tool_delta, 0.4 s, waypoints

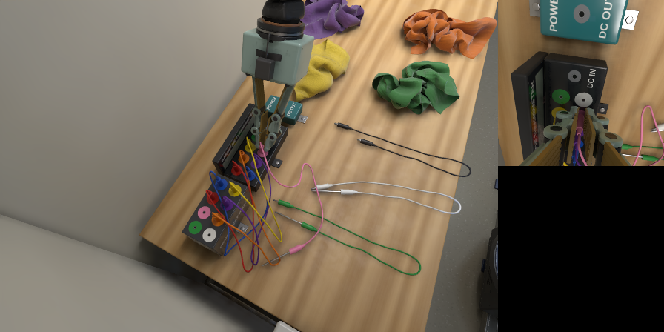R -40 552 377, -21 90 -38, 88 1 -47, 10. Base. Camera 615, -13 87 48, 99 14 0

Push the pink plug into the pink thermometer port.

R500500500499502500515 B500500500
